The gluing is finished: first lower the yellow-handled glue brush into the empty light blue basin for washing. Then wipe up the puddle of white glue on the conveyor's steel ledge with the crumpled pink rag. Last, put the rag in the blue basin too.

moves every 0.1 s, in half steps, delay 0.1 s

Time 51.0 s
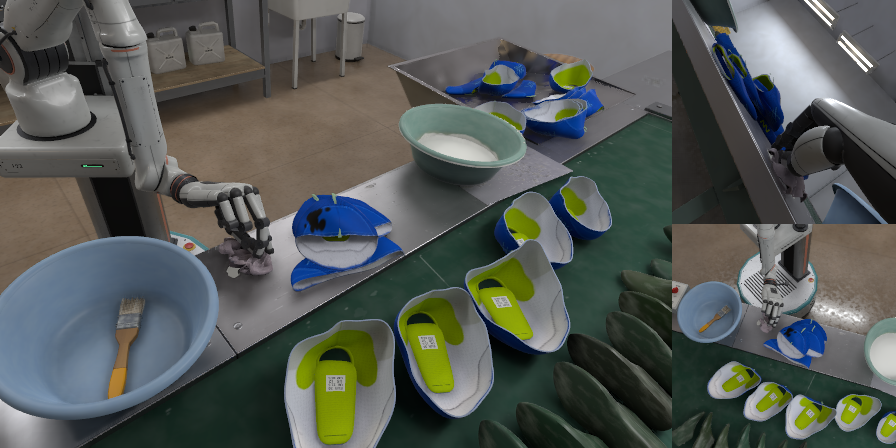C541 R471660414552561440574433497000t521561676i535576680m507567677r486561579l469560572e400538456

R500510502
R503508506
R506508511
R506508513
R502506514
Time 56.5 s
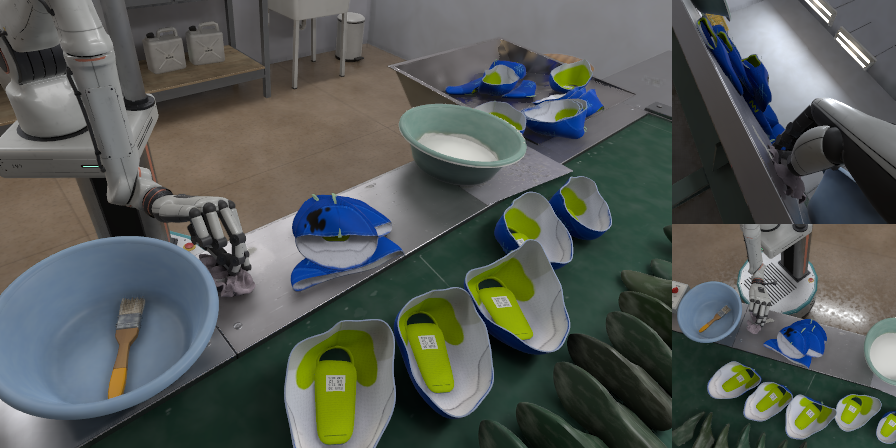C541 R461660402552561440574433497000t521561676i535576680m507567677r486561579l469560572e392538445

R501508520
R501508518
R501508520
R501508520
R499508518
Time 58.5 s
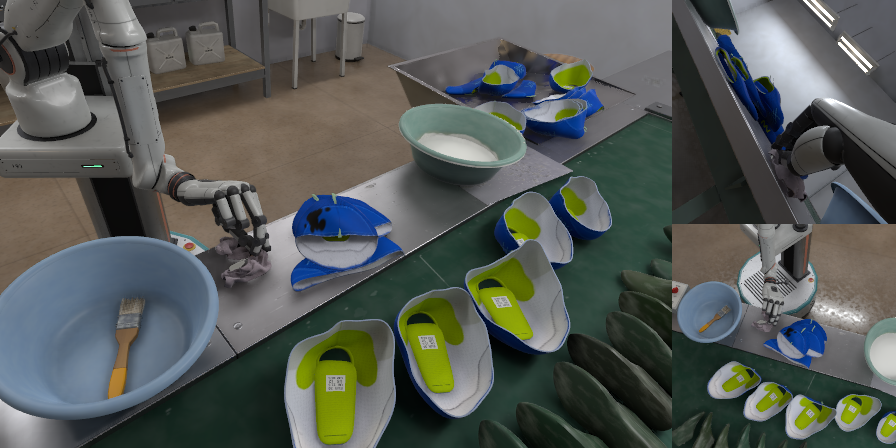C541 R469660416552561440574433497000t521561676i535576680m507567677r486561579l469560572e400538456

R494506511
R485508508
R480508503
R479508497
R479508493
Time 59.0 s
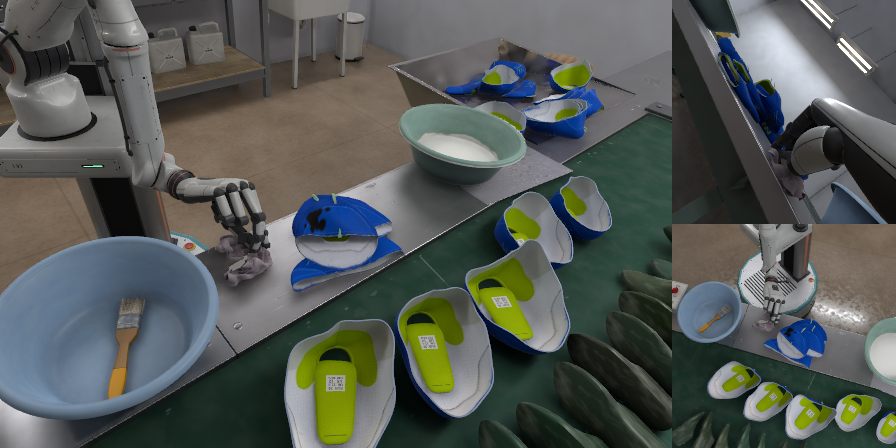C541 R468660418552561440574433497000t522561676i535576680m507567677r486561579l469560572e400538457

R480508491502500502500
R484508488
R484508486
R484508484
R484508484
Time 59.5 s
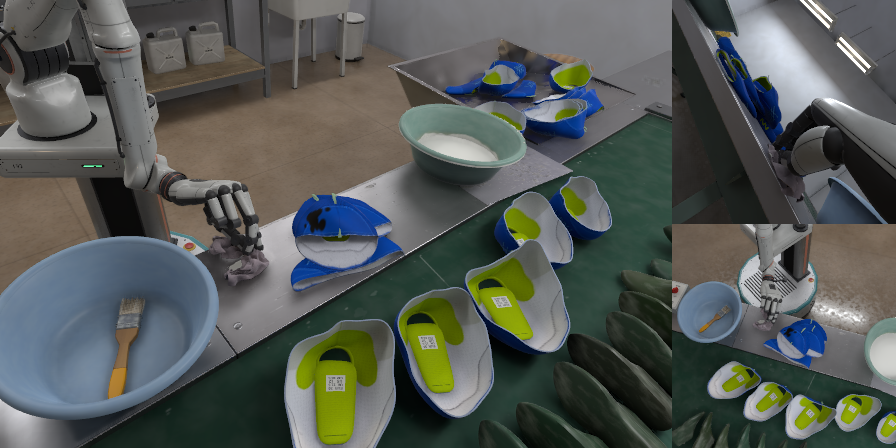C541 R464660416553561440574433497000t522561676i535576680m507567677r486561579l469560572e398538454

R486510486
R486508484
R486508484
R486508484
R486508484
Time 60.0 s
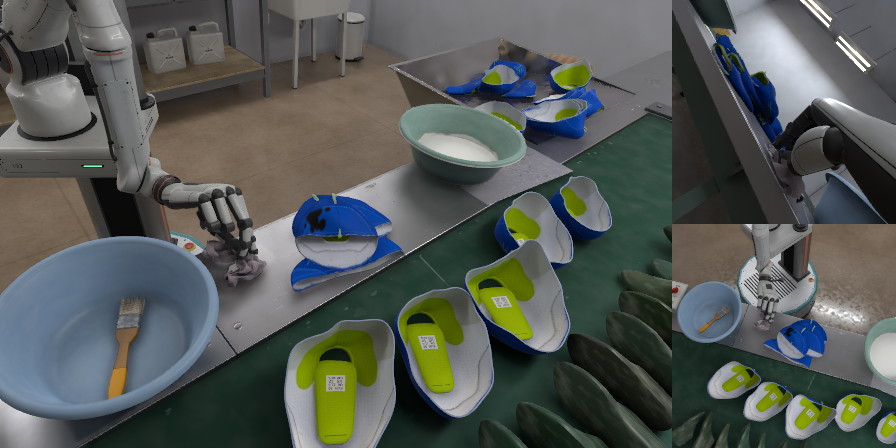C541 R462660413553561441574433497000t522562676i535576680m507567677r486561579l469560572e396538451

R488510484
R489508483
R489508481
R491508481
R491508481
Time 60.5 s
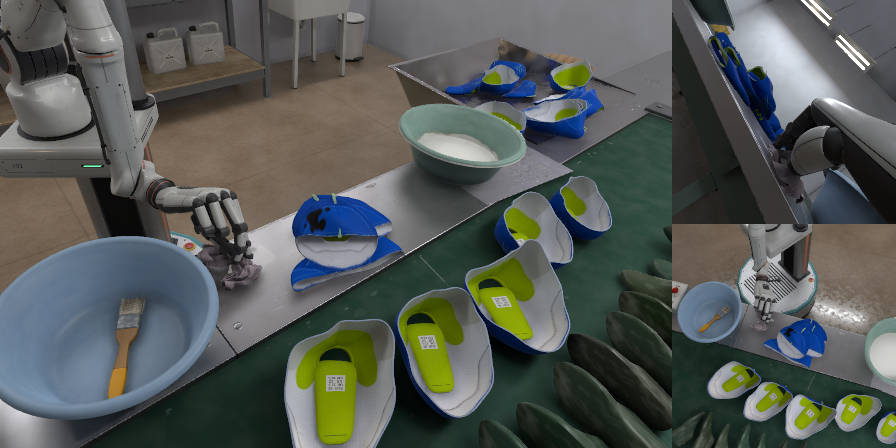C541 R460660409553561441574433497000t522562675i535576680m507567677r486561579l469560572e394538448

R491508481
R489508483
R489508483
R491508483
R491510483
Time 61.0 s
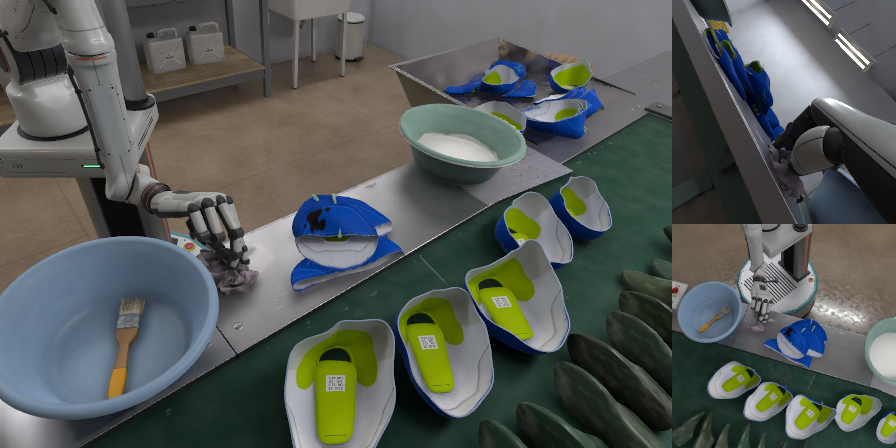C541 R459660405553561441574433497000t522562675i535576680m507567677r486561579l469560572e392538446

hold
R493508493
hold
hold
hold
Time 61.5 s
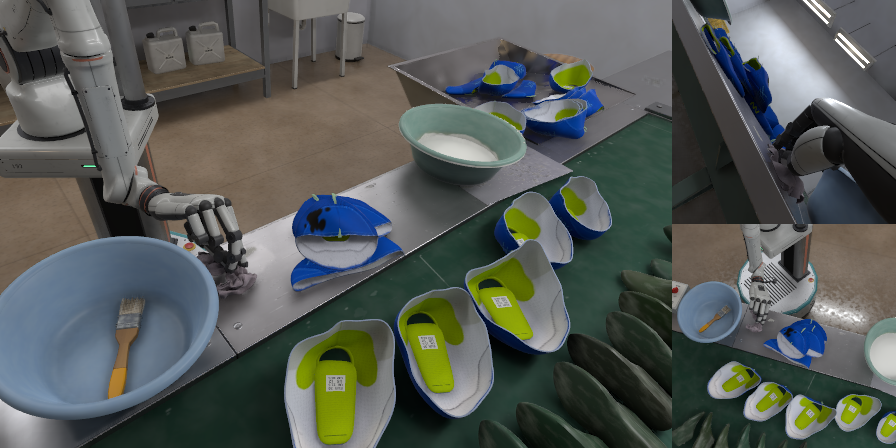C541 R459660404553561441574433497000t522562675i535576680m507567677r486561579l469560572e391538444

R497492496
R497480492501500504500
R500452488501500506500t502520492i495482493m500491495
R502424486499500510500t502516493i496484494m500493496
R504404485499498510500t502519493i495483494m500492496
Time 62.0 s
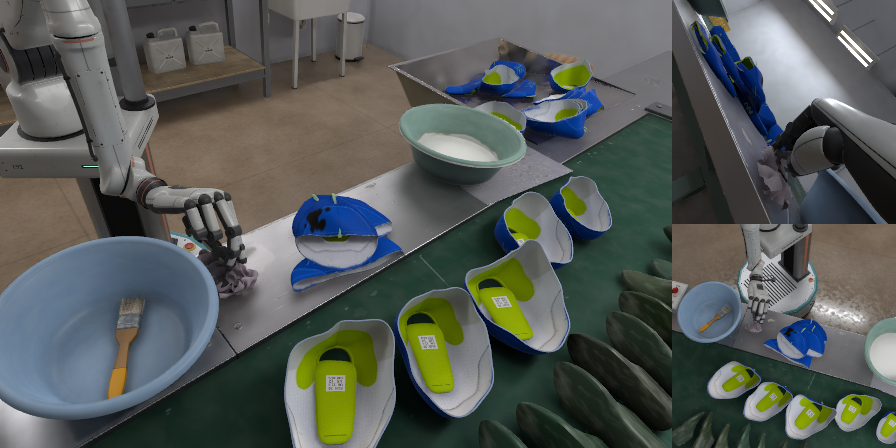C541 R459653401550563441576436496000t522561676i536576680m508567677r486561579l469560572e387532447

R504396485499498510500t502523490i493482493m500490494
R506388483500498512500i493482493
R506388483500498512500
R504394483499500510500m498490495
R502410486499500508500
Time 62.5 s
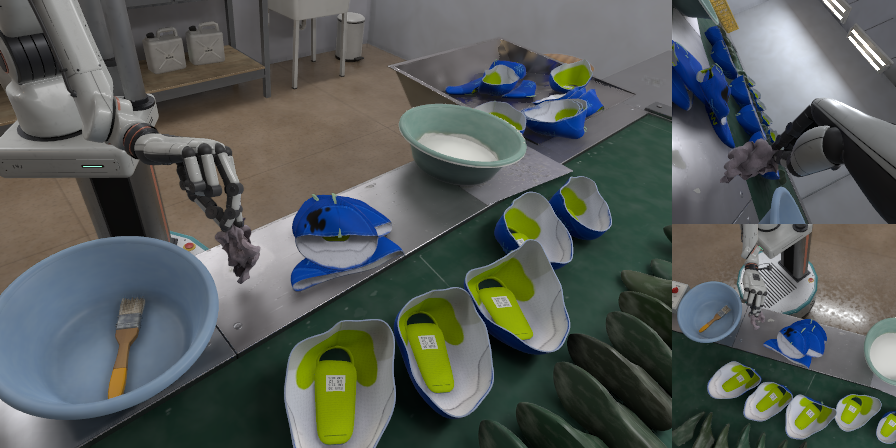C541 R461621396543568441584445498000t523560676i535575680m509567677r486561579l469560572e360509471

R503436490499500506500
R501458492
R500482498
Rt501518493i495484494m499493496
Rt500510497i496488496m500497498
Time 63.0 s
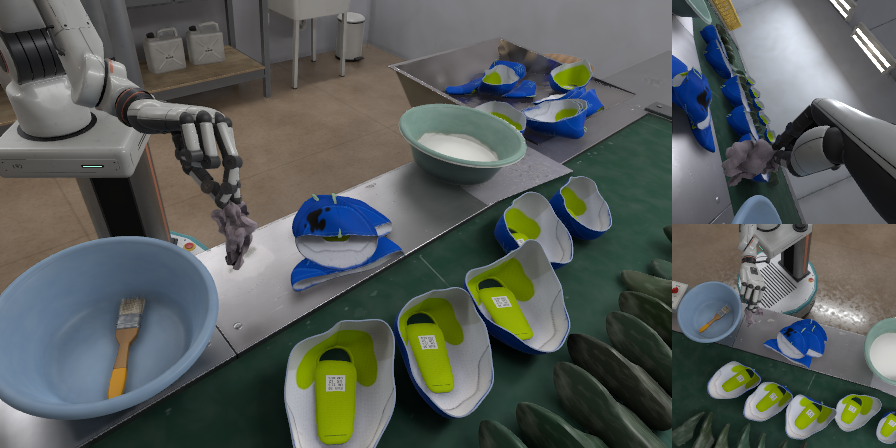C541 R462612394541569440585448499000t522560676i535575680m508566677r486561579l469560572e354506477

Rt500509497
hold
Ri497489496
hold
hold
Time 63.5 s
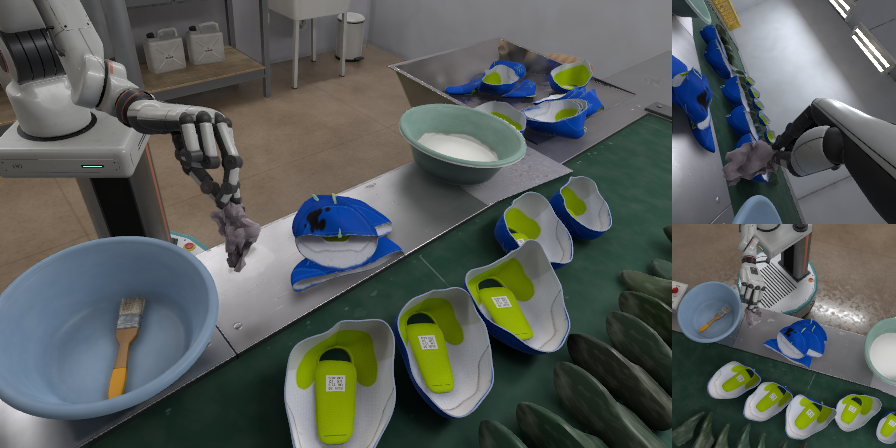C541 R462612394541569440585448499000t523560676i536575680m509567677r486561579l469560572e354506477

hold
hold
hold
hold
hold
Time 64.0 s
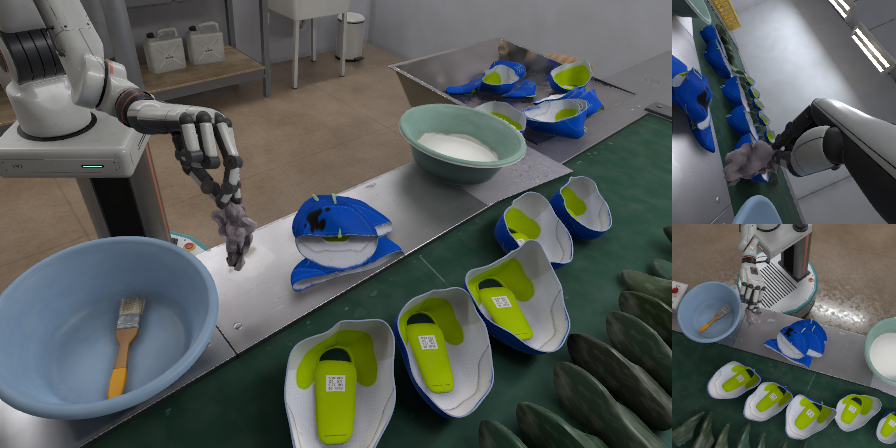C541 R462612394541569440585448499000t523560676i536575680m509567677r486561579l469560572e354506477

hold
hold
hold
hold
hold
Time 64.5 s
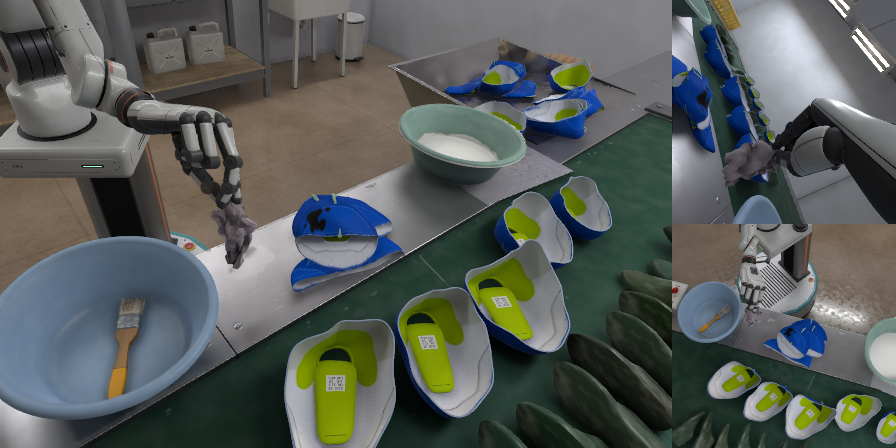C541 R462612394541569440585448499000t523560676i536575680m509567677r486561579l469560572e354506477

hold
hold
hold
hold
hold
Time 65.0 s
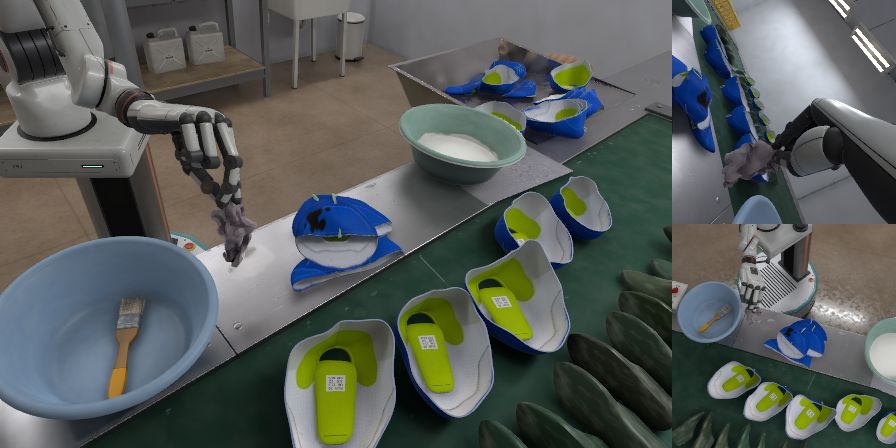C541 R462612394541569440585448499000t523560676i536575680m509567677r486561579l469560572e354506477

hold
hold
hold
hold
hold
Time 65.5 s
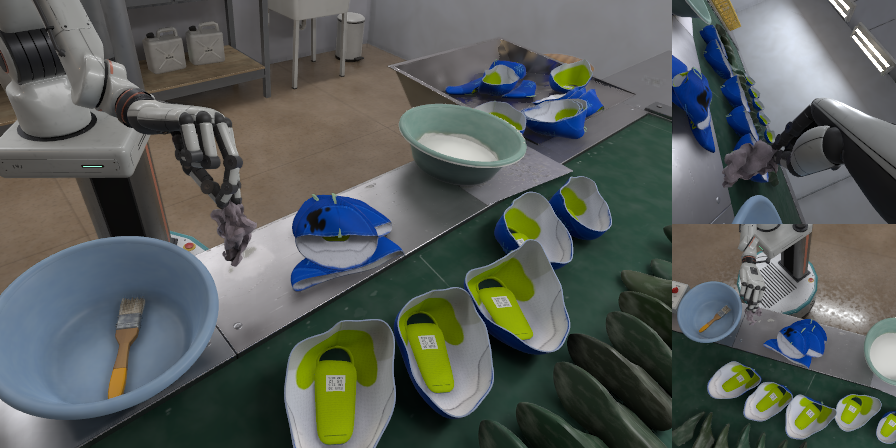C541 R462612394541569440585448499000t523560676i536575680m509567677r486561579l469560572e354506477

hold
hold
hold
hold
hold
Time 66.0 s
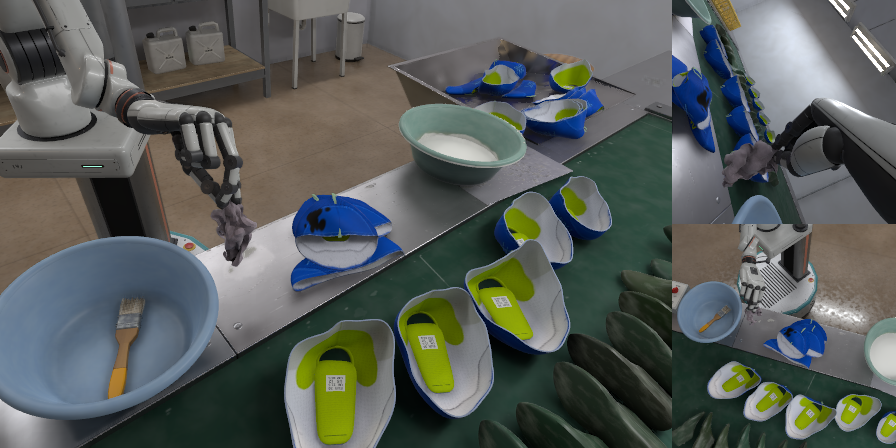C541 R462612394541569440585448499000t523560676i536575680m509567677r486561579l469560572e354506477

hold
hold
hold
hold
hold
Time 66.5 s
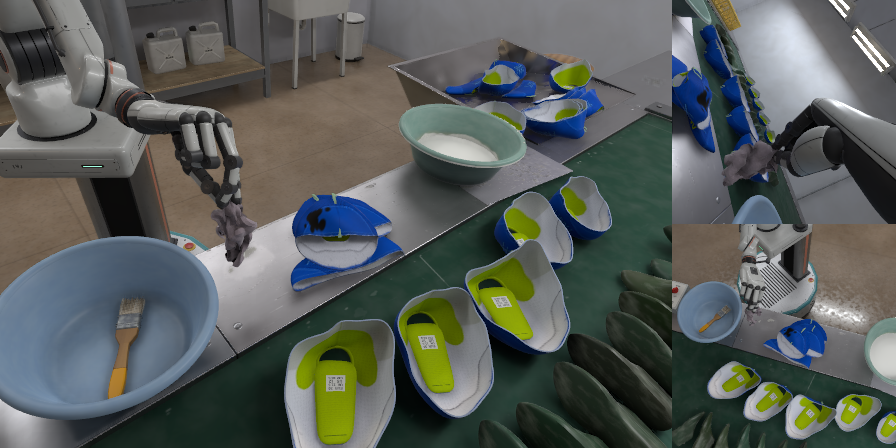C541 R462612394541569440585448499000t523560676i536575680m509567677r486561579l469560572e354506477

hold
hold
hold
hold
hold
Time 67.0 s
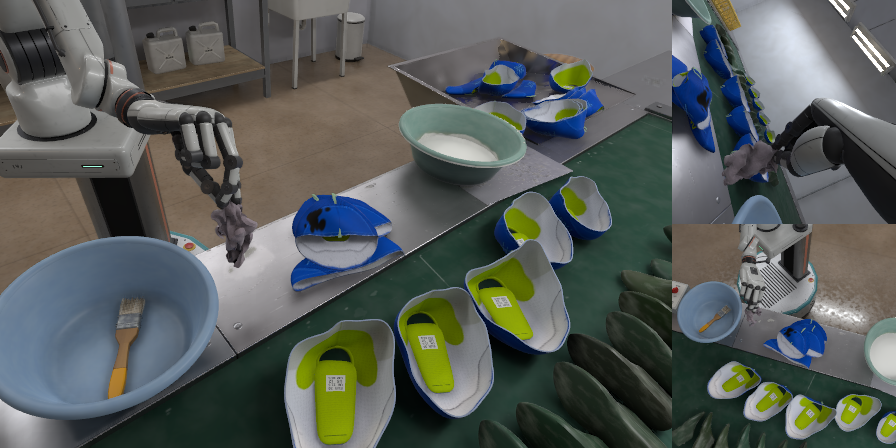C541 R462612394541569440585448499000t523560676i536575680m509567677r486561579l469560572e354506477

hold
hold
hold
hold
hold
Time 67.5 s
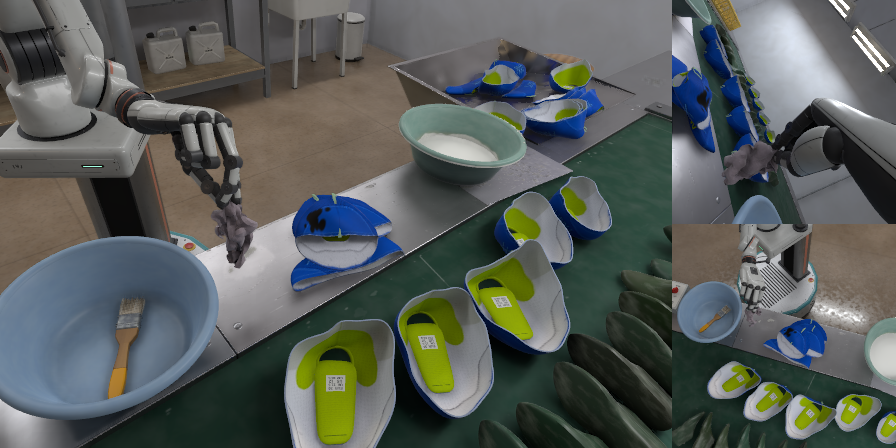C541 R462612394541569440585448499000t523560676i536575680m509567677r486561579l469560572e354506477

R496498501500498500500
R493506507500496500500
R486518516502492500500
R478538529502486500500
R468558541504480499500
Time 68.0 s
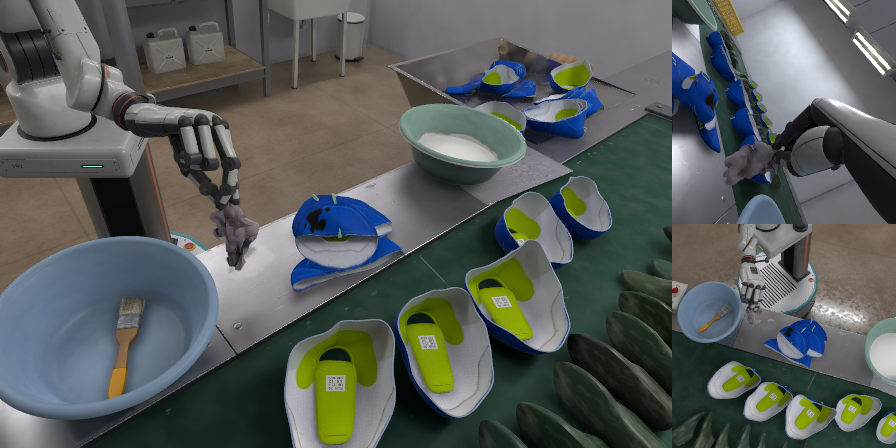C541 R460615397544569443585448502000t523560676i536575680m509567677r486561579l469560572e354506476

R461572548506476499500t500511496i496488496
R459578552506474499500t500514495i495487495m499495497
R473576548504484497500t500516494i495485495m499493497
R491568538503498493500t501519493i495484494m499492496
R508558525501510492500t501522492i494483494
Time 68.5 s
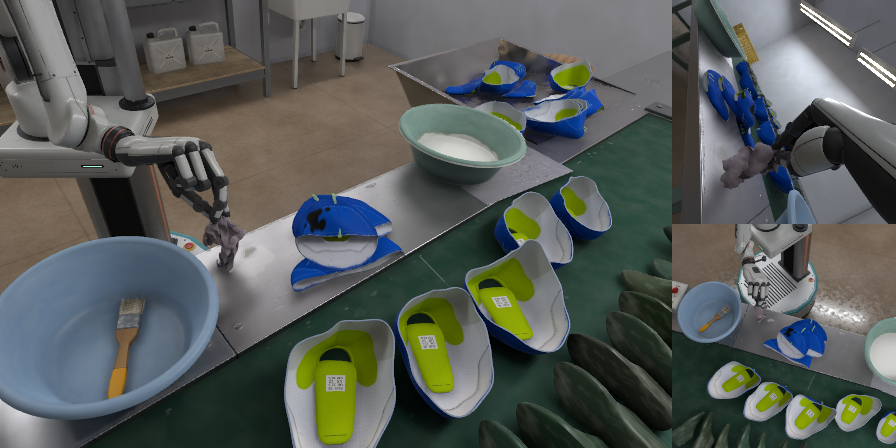C541 R452634410555570454583446515000t523559676i536575680m508566677r486561579l469560572e360510465

R516548516499518492500t502525490i494483494m500491495
R522544513499522492500
R522544515499522492500
R527548516499518490500
R531550518496514488500m497492495
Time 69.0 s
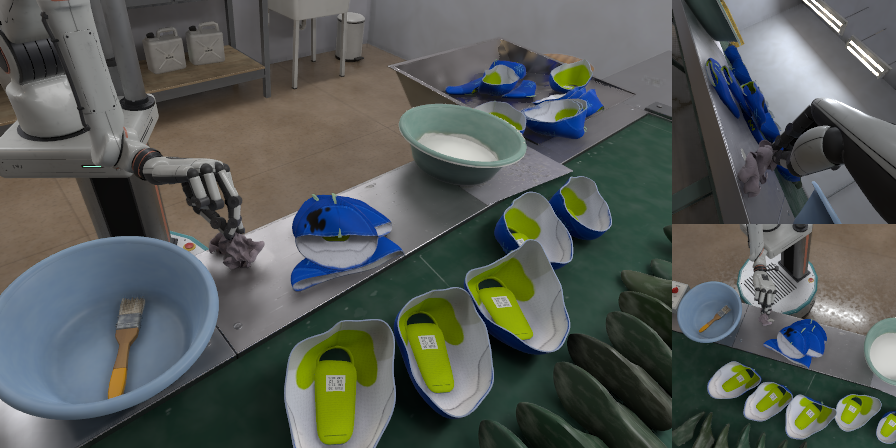C541 R458648414551566444579439501000t524559676i537574679m510566677r486561579l469560572e379520458

R533546519499508490500
R531542520499504492500
R526534512499502494500m499492495
R517522504t501522491i494484494m500493496
R508508501t501524491i494483494
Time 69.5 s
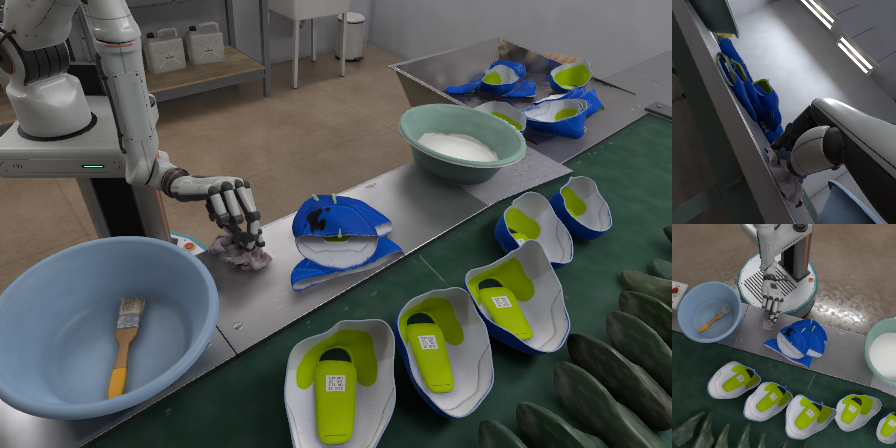C541 R466659418552561441575433497000t523559676i536574679m507565676r486561579l469560572e398536456

Rt501521492i494484494m500494496
R500504500t501523491i493483494m499492496
Rt501525490i493483493m499492495
hold
R496504503i495481493
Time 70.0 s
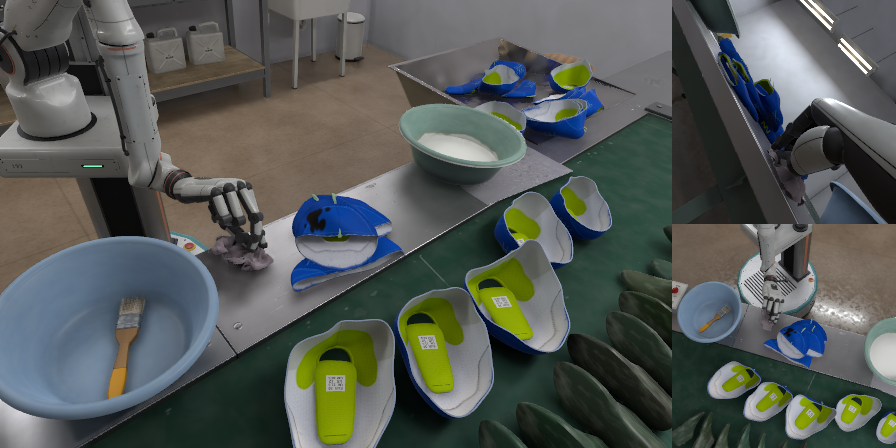C541 R467660418553561441574433498000t523561676i535576680m509566676r486561579l469560572e399537456

R495504505
R491506509
R490508512t501524490
R487508510
R485508508
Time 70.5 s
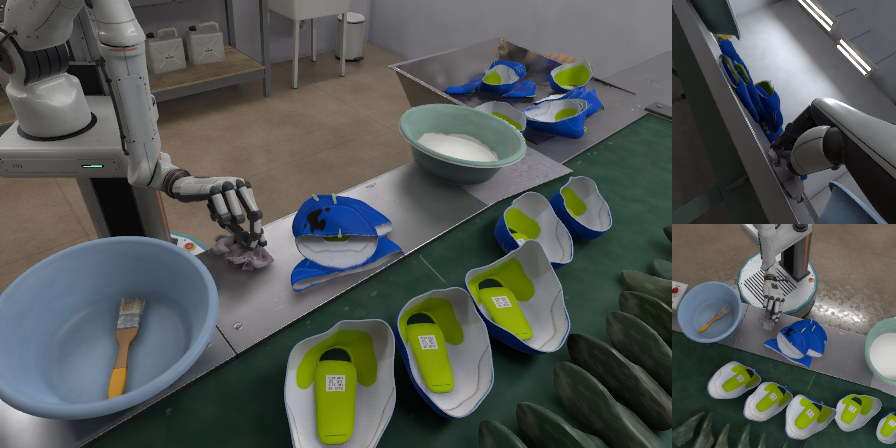C541 R466660419553560440574433498000t523561676i537575680m510566676r486561579l469560572e400537457

R482508505
R482508503
R484508498502502502500
R483508494
R483508492
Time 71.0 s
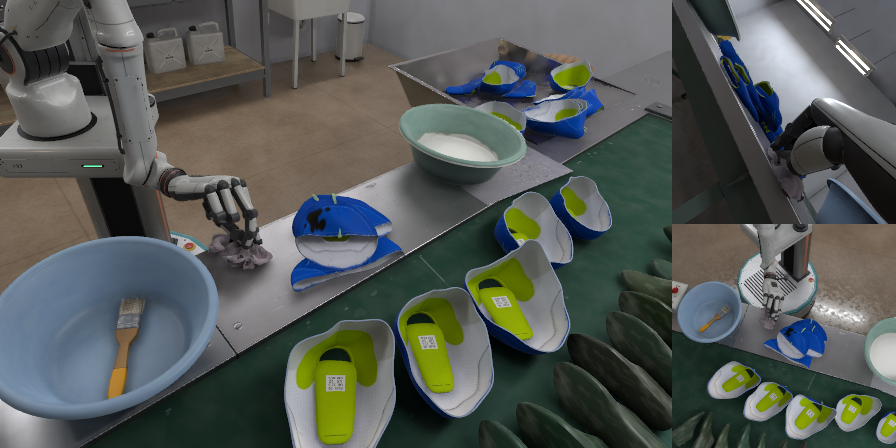C541 R463660420553560440574433498000t524561676i537575680m510566676r486561579l469560572e399538456

R484508490
R486508490
R486508490
R486508488
R488508488
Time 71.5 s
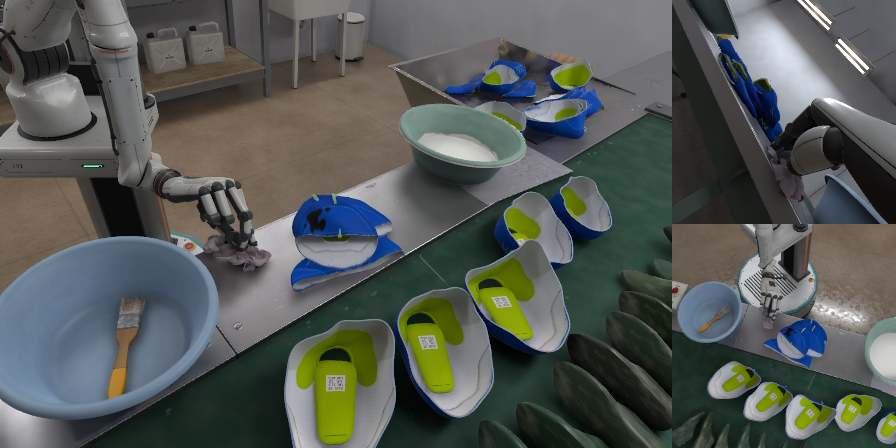C541 R461660418553560440574433498000t524561676i537575680m510566676r486561579l469560572e398537454

R490508485
R492508485
R492508485
R492508485
R492508485
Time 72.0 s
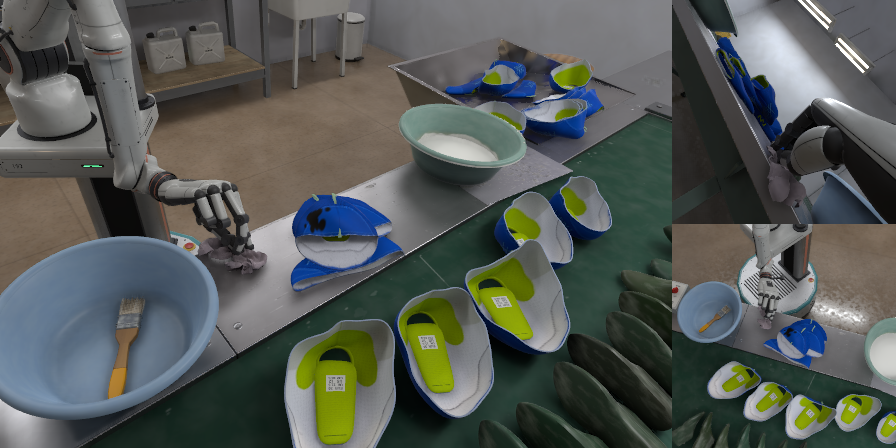C541 R460660415553560440574433498000t524561676i537575680m510566676r486561579l469560572e396537452

R492508485
R492508485
R490508485
R490508485
R490508485
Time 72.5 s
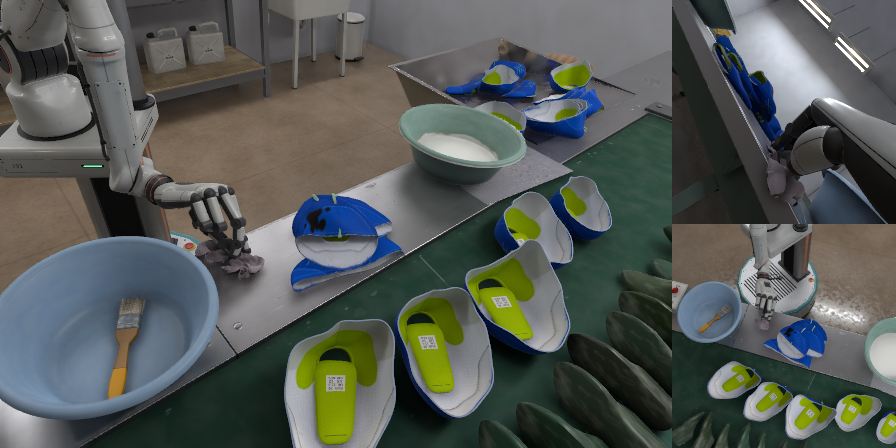C541 R459660412553560440574433498000t524561676i537575680m510566676r486561579l469560572e395537449

R490508485
R490508485
R490508487
R490508487
R490508487
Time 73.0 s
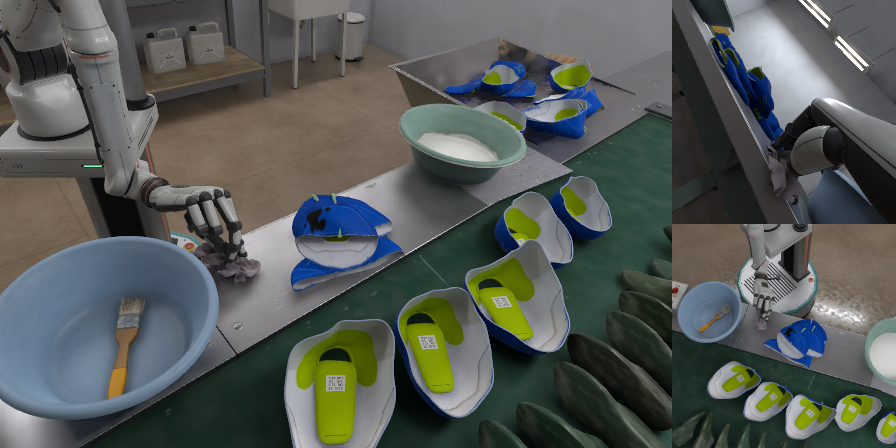C541 R457660410553560440574433498000t524561676i537575680m510566676r486561579l469560572e393537447

R490508485
R490508485
R490508485
R490508487
R490508487
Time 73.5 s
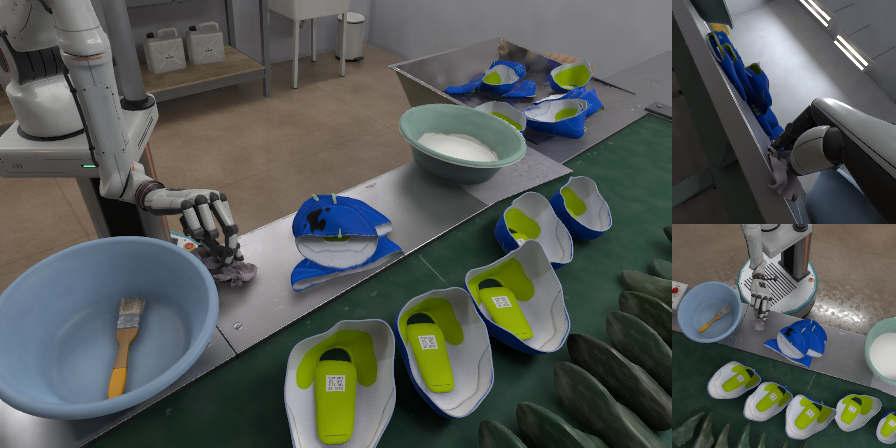C541 R456660407553560440574433498000t524561676i537575680m510566676r486561579l469560572e391537445

R490508485
R492508485
R494508487
R498508486
R502508488
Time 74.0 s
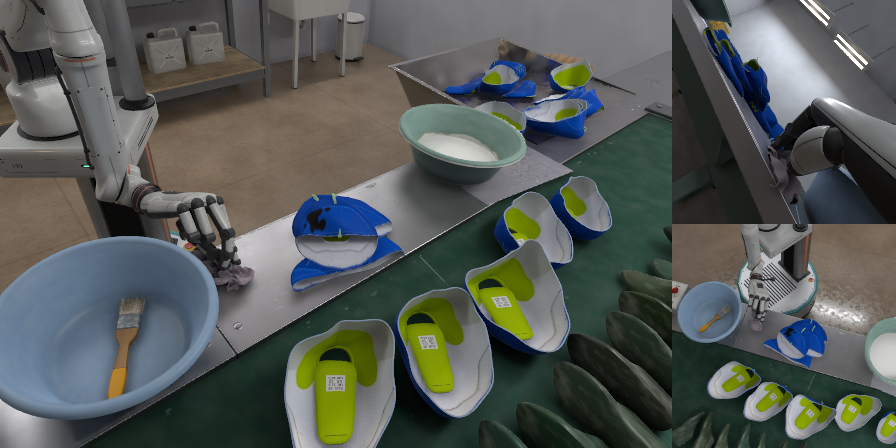C541 R455660404553561440574433498000t524561676i537575680m510566676r486561579l469560572e389537443

R504508489
R507508493
R507508495
hold
hold
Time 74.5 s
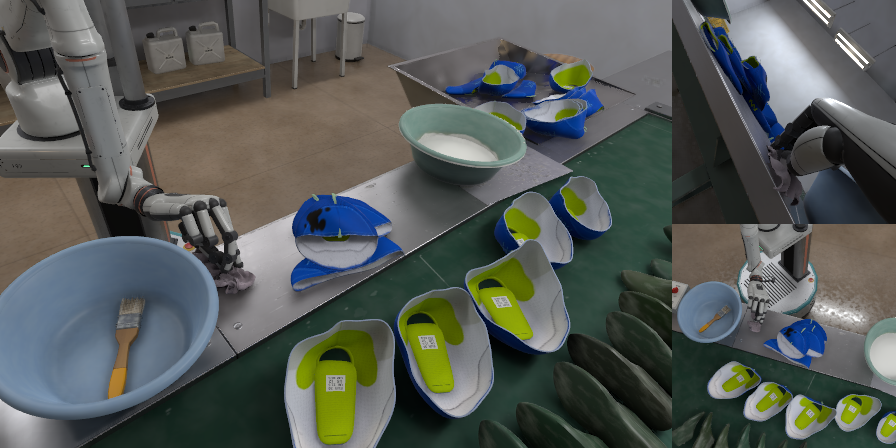C541 R457660402552561440574433497000t524561676i537575680m510566676r486561579l469560572e389537443

hold
R500490498
R503478495501500504500
R507452491501500506500t500521492i493483494m498493496
R506424489501498508500t499514495i494487496m499496498
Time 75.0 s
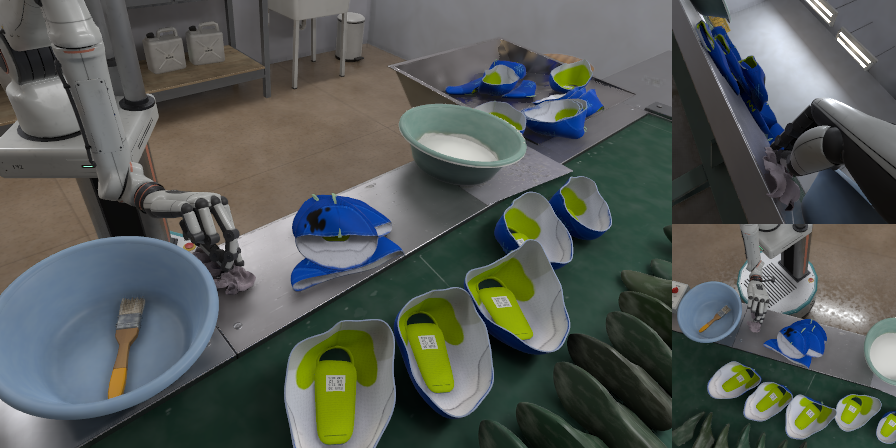C541 R458655401551562440576435497000t524560676i537575680m509566676r486561579l469560572e386531447

R506404487499498510500t500515494i494486495
R508394485499498510500t500519492i494484494m499493496
R510390486499498510500t501521491i493482493
R510386484500498512500t501524490i493481493m499491495
R506396487499498510500m499491495
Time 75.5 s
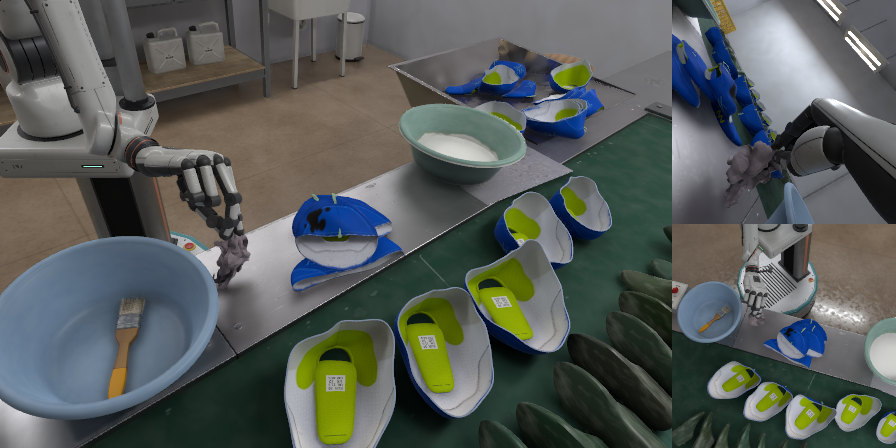C541 R461630397546566441582442499000t523561676i536575680m508566676r486561579l469560572e369514462

R506408489499500508500
R505438493499500506500i493482493
R503462495
R499482496500500500500
Rt501519493i495485495m499495497
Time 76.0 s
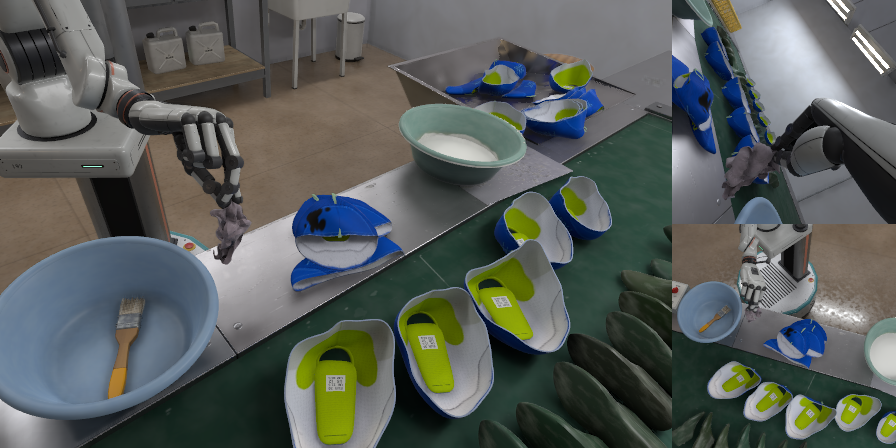C541 R462612395542569441585448500000t523560676i536574679m508565676r486561579l469560572e354506477

Rt500512496i496489496m500498499
R496498501t500511496m500499499
hold
hold
hold
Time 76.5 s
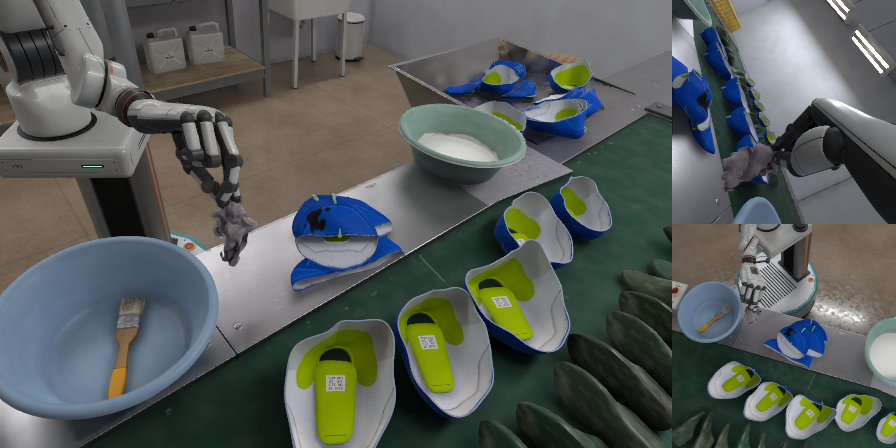C541 R462612395542569441585447500000t522559676i536574679m508566676r486561579l469560572e354506477

hold
R495492497498498502500
R493484491497494507500
R486472484494488513500t500513496m500498499
R476464475490484518500
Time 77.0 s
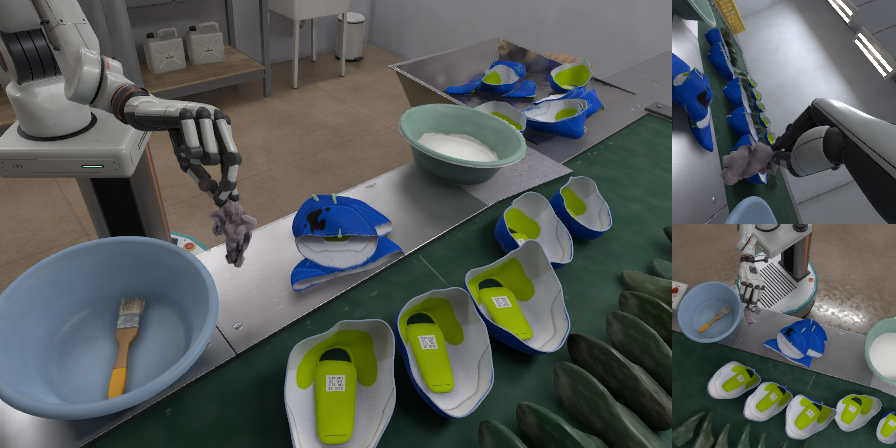C541 R461609393542569441587451503000t522559676i536574679m508566676r486561579l469560572e353506478

R464458463491484520500t501515495i496488496m500496498
R457462454491486522500t501518493i495486495m500495497
R449470443495488519500t501522492i495484495m499493497
R436486424500492514500t502524491i494483494m499492496
R422500410504496512500t502525490
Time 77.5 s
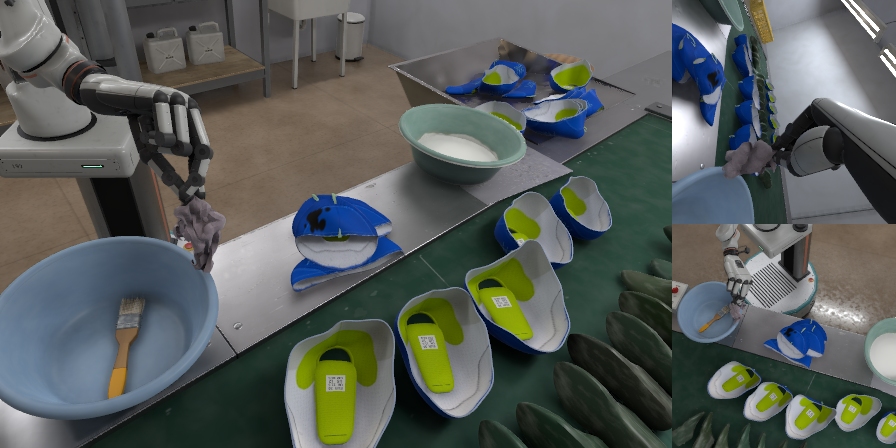C541 R450600380537571441593467519000t523560676i537575680m508566676r486561579l469560572e347505480

R420512409504498512500i493482493m499492495
R427524414504500512500
R441548430505500509500
R459570453505498507500
R476586473505500507500
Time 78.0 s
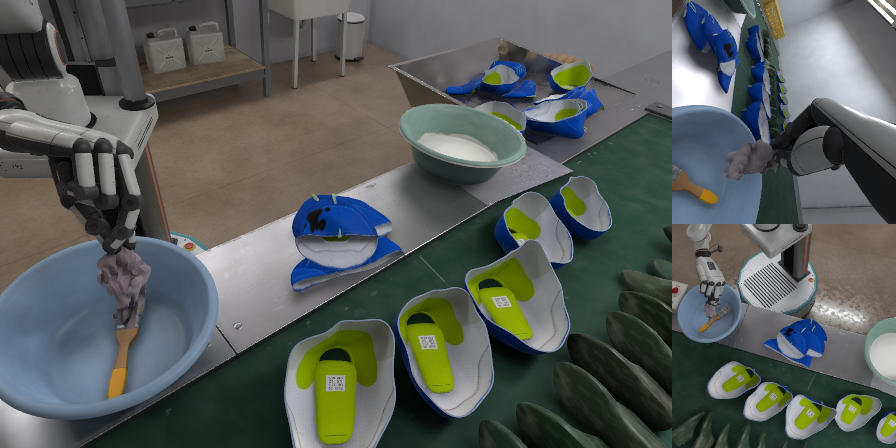C541 R431609358532578445595475520000t523561676i537575680m508565676r486561579l469560572e348508466

R491588491505500505500
R498590500505500503500
R498590502505500503500t501522491
R498588502505500503500t501517493i494484494m500495497
R498584500503498504500t501520492i494483494m500494496
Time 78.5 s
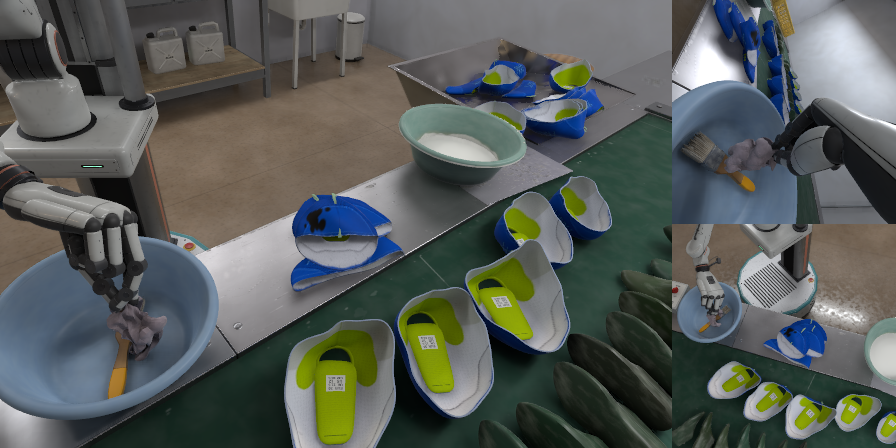C541 R429635356529582450596478519000t523561676i537575680m508565676r486561579l469560572e353515450

R498576502502498502500t501522491i493482493m499492496
R498560502502500502500t501524490i493481493m499491495
R498540502
R498524502t502521491i495483494m499494496r499500501l501499501
Rt500506496i498499499m499506500r499500504l501500503
